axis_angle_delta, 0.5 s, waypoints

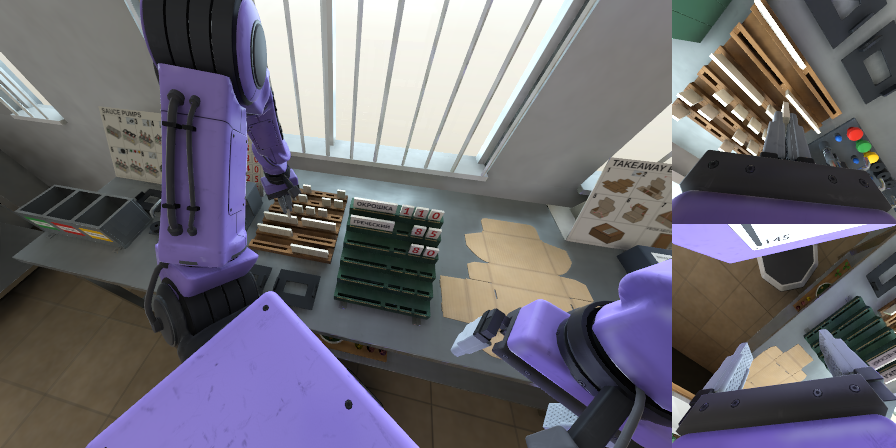R 258 -75 381, 0 0 -100, 0 100 0, 94. L 358 507 167, 1 1 -100, -94 34 -1, 7. Base. Head 43 51. Camera 105 52 694, 46 43 -78, 68 -73 0

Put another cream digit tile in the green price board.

right position: 0.0 0.0 0.0; rotation: 0.73 -0.66 0.16 0.1
left position: 1.4 -15.6 2.3; rotation: 0.00 0.01 -1.00 54.4; gripper: 0.0
base: 0.0 0.0 0.0
